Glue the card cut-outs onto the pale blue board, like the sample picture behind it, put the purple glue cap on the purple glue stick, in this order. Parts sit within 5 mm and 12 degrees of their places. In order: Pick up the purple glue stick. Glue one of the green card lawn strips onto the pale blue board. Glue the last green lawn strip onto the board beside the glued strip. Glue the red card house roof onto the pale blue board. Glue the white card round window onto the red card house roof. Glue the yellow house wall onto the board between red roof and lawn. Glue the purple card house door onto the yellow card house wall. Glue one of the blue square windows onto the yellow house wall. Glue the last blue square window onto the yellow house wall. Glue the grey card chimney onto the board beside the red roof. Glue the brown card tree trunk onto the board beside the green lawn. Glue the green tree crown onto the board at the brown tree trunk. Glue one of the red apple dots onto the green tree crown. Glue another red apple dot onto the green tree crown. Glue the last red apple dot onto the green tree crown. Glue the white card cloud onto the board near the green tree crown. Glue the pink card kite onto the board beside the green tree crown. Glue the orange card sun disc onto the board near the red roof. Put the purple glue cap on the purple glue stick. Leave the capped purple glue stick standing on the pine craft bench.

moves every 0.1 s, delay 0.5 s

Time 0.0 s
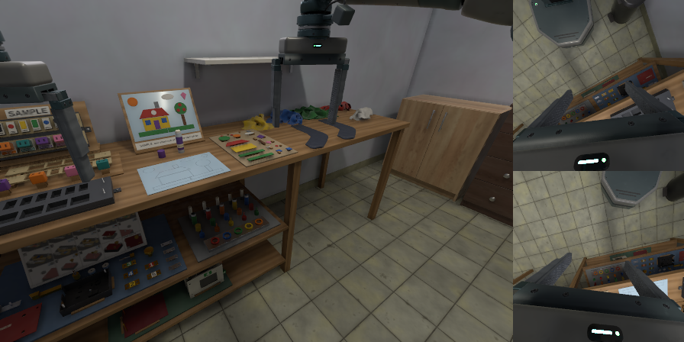C528 R529531380500600500402500482128e586479318 L413540329500600500402500482128e363489262 E489528

R501499499 L501499499
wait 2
R500500499e500498503 L500500499e499498502
Re501496503 Le498496502
Re502494504 Le497494503
Re503493504 Le497493503
R501500499e503491504 Le497492503
Re504490504 Le496491503
Re504488505 Le496490504
Re504487505 Le495488504
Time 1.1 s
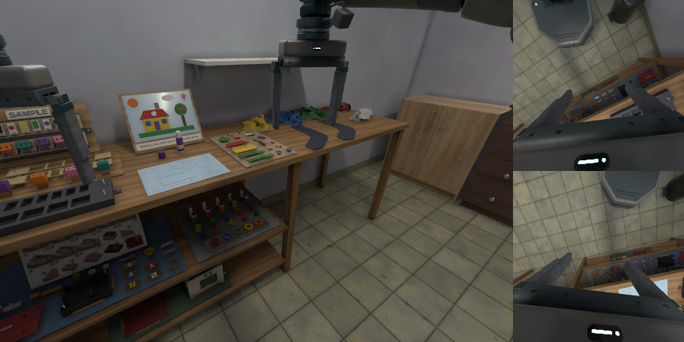C528 R529533380500600500402500482128e586480318 L413542329500600500402500482128e363490262 E489528

Re504485506 Le495486504
Re505485506 Le495485505
Re505484507 L501500499e495485505
Re505484507 Le495485505
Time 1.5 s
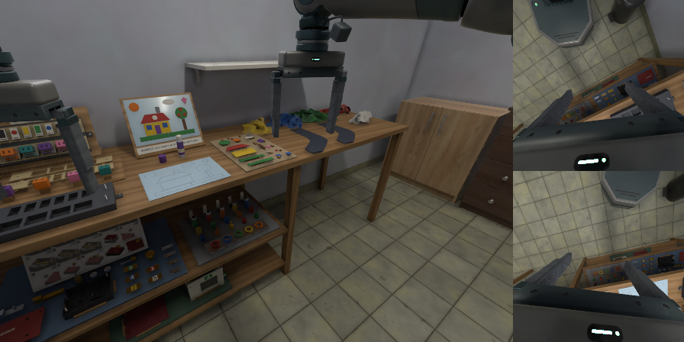C528 R529538380500600500402500482128e587482319 L413547329500600500402500482128e362492262 E489528

Re504483507 Le495485505
Re503483507 Le495484505
Re503483507 Le496484506
Re503484507 Le496484506
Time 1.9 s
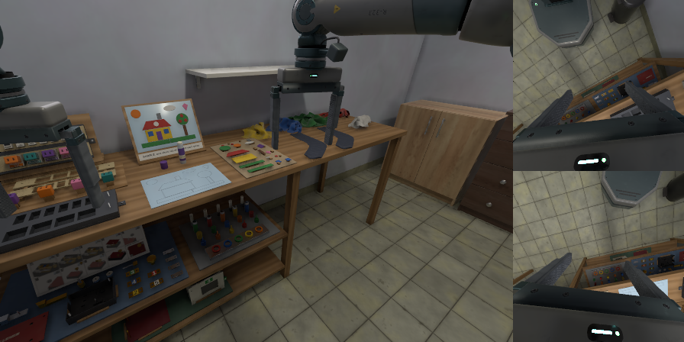C528 R529546380500600500402500482128e589484320 L413555329500600500402500482128e360495263 E489528

Re503484507 Le496485506
Re502484508 Le496485506
Re502484508 Le497484506
Re501484508 Le497484507
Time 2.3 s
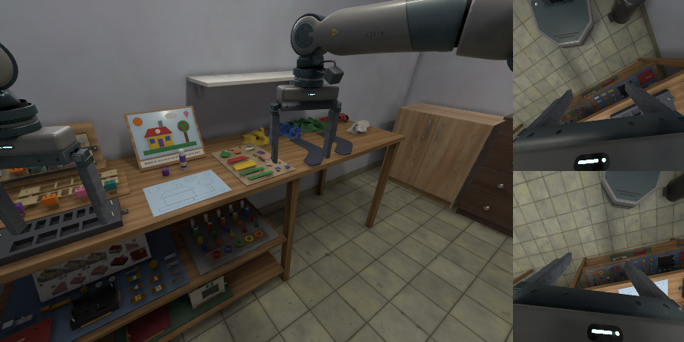C528 R529555380500600500402500482128e591487321 L413564329500600500402500482128e358499264 E489528

Re501484508 Le497484507
Re500483508 L501498499e497484507
Re500483508 Le498484507
Re500484508 Le498484507
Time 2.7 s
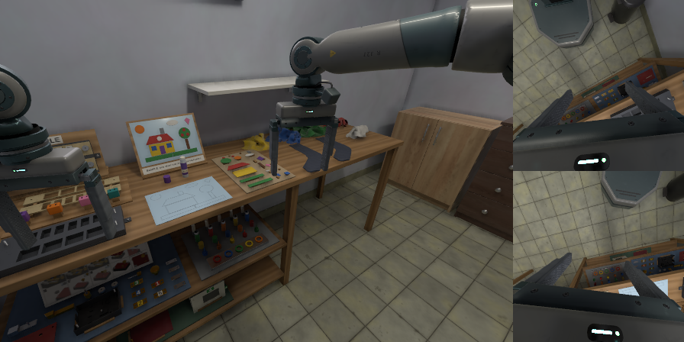C528 R529564380500600500402500482128e593490323 L413573329500600500402500482128e357502265 E489528

Re499487507 Le499487507
Re499489506 Le499489506
Re499492506 Le499491505
R501498499e499493505 Le499492505
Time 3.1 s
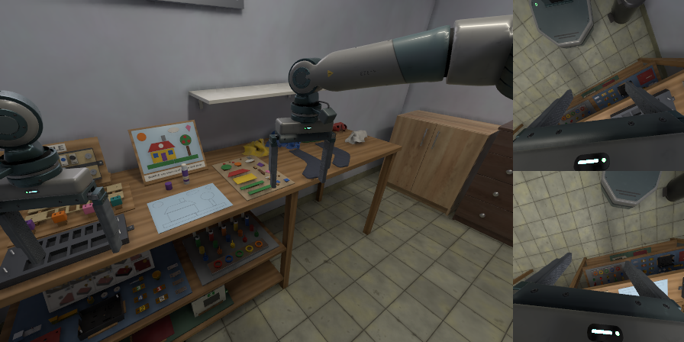C528 R529574380500600500402500482128e594493325 L413582329500600500402500482128e356506267 E489528

Re499494505 L500498499e500493504
Le500495504
hold
R500498499
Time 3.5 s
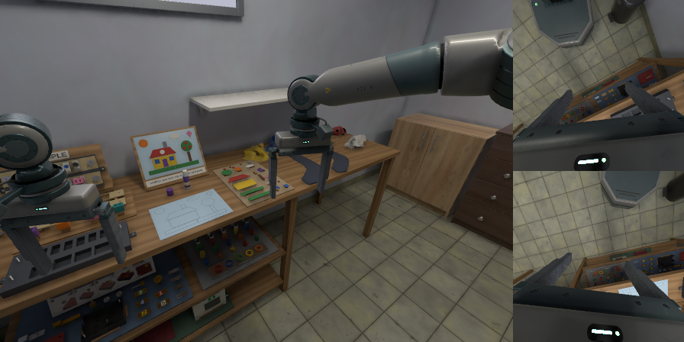C528 R529581380500600500402500482128e594496327 L413590329500600500402500482128e355509268 E489528

hold
hold
E499507
E497525
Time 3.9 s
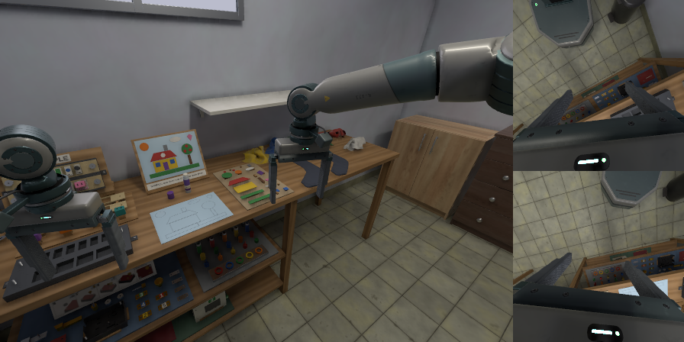C528 R529585380500600500402500482128e594497328 L413594329500600500402500482128e354510269 E489528

E496542
E496545
hold
hold
hold
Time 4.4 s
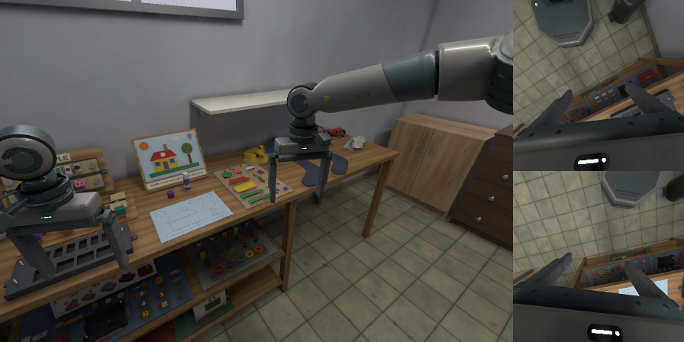C528 R529585380500600500402500482128e594497329 L413594329500600500402500482128e354510269 E489529

hold
hold
hold
hold
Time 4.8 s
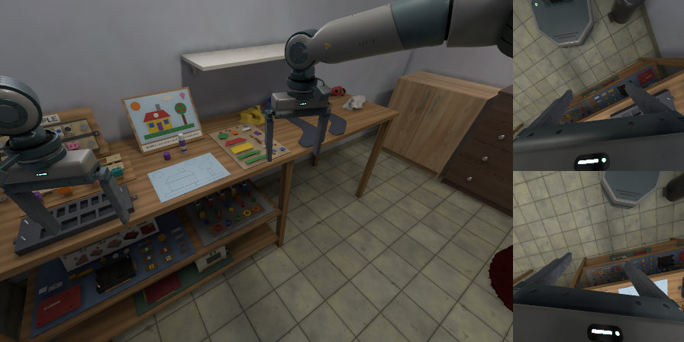C538 R527582383500600500402500480128e593494332 L412591330500600500402500480128e354507270 E488538

hold
B505498503
B511495506
B518492510
B524489513
B531486516
B536484519
B541482522
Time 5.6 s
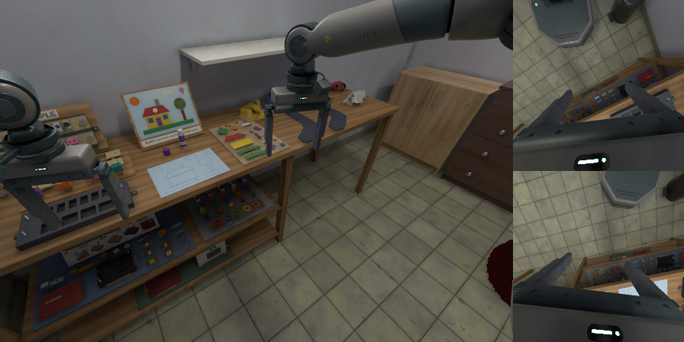C538 R527581383500600500402500480128e593493333 L411590330500600500402500480128e354506270 E488539

B545480525
R501499499 B549479527
B552478529
B555476530
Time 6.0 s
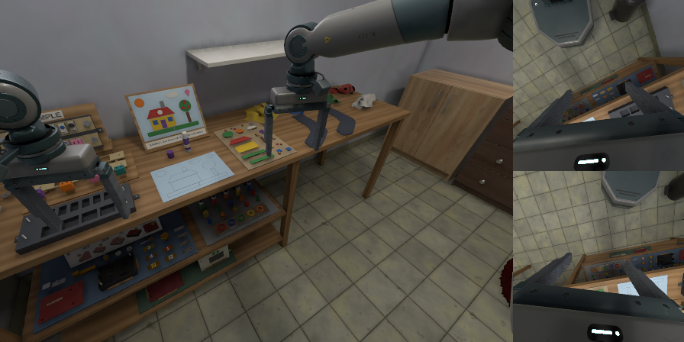C538 R527582384500600500402500480128e592494333 L411591331500600500402500480128e354507271 E488539

B558475531
B559475532
B559475532
B558475532
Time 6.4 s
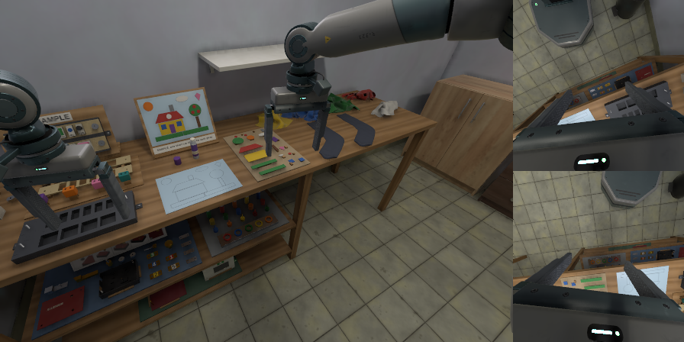C538 R527582384500600500402500480128e592493333 L411590330500600500402500480128e354507270 E488539

B558475532
B556476531
B553477529
B549478527
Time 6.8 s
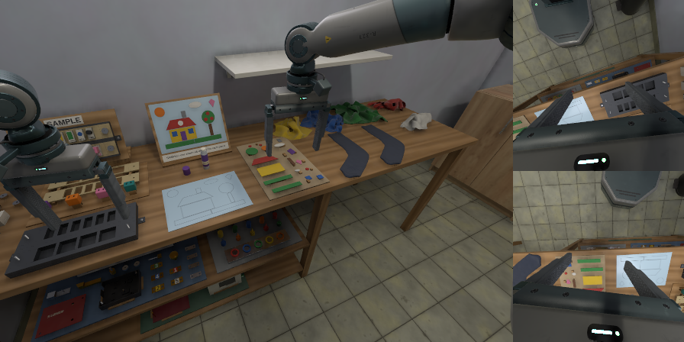C538 R527582383500600500402500480128e592493333 L411590330500600500402500480128e353506270 E488539

B546480525
B541482522
B536484519
B530487517
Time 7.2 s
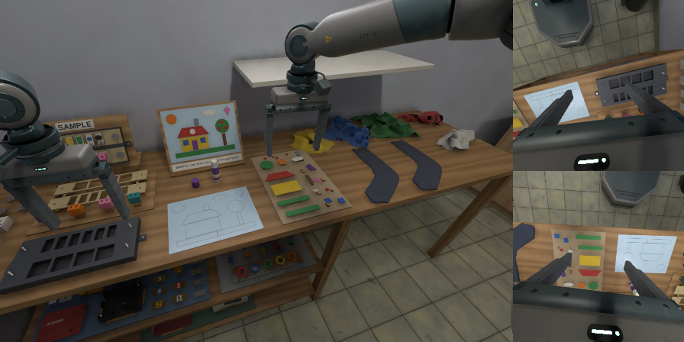C538 R527582383500600500402500480128e593493332 L411590330500600500402500480128e353506270 E488539

B524489514
B518492510
B512495506
hold
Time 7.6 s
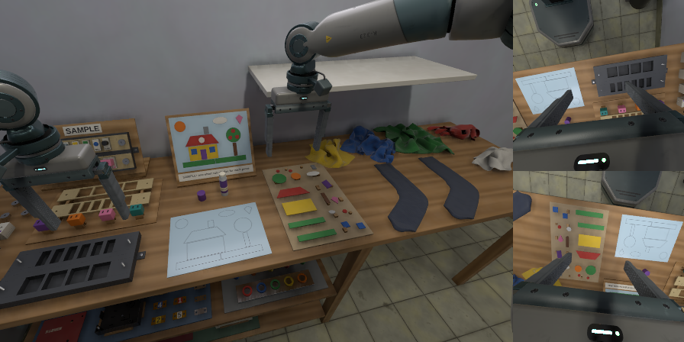C538 R527582383500600500402500480128e593493332 L411590330500600500402500480128e353506269 E488539

hold
hold
hold
hold
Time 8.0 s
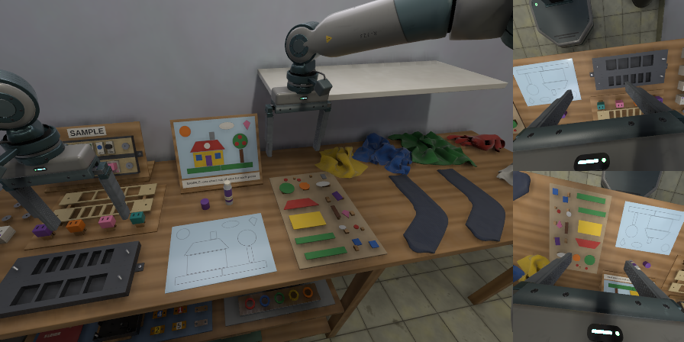C538 R527582383500600500402500480128e593493332 L412591330500600500402500480128e354506269 E488539

hold
hold
hold
hold
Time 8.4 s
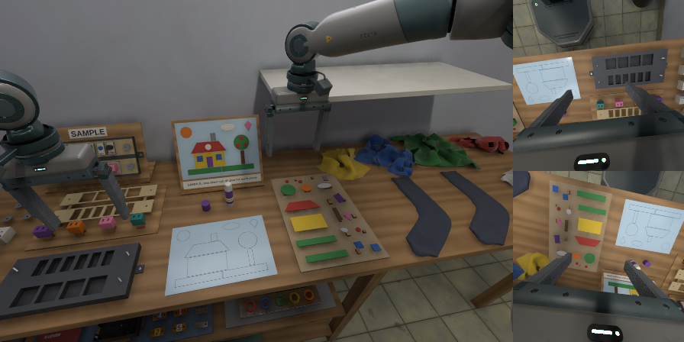C538 R527581383500600500402500480128e593493332 L412590330500600500402500480128e354506270 E488539

hold
R501502498
R501505497499499500500e502510505
R501510494498499500500e505517508
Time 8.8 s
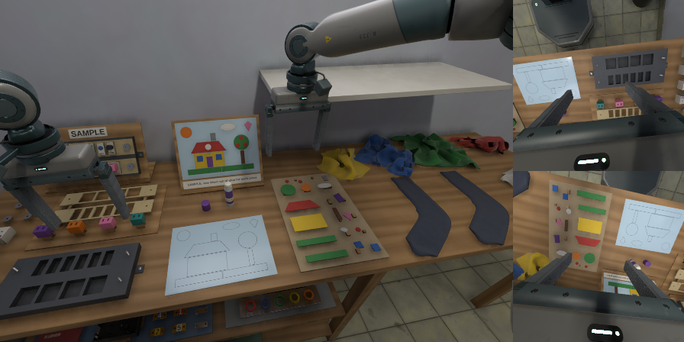C538 R527582383500600500402500480128e593493332 L411591330500600500402500480128e354506270 E488539

R502515491497498501500e509525511
R503519489497498501500e513531512
R505522487496498502500e517537512
R507524487496499502500e520543512
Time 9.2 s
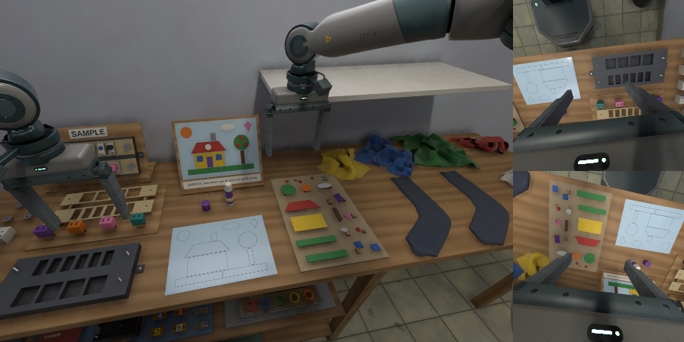C538 R527582383500600500402500480128e593493333 L411590330500600500402500480128e354506270 E488539

R510525487e523548510
R514526488498500501500e525552508
R518525489498501501500e527553504
R522524491499503502500e529553500
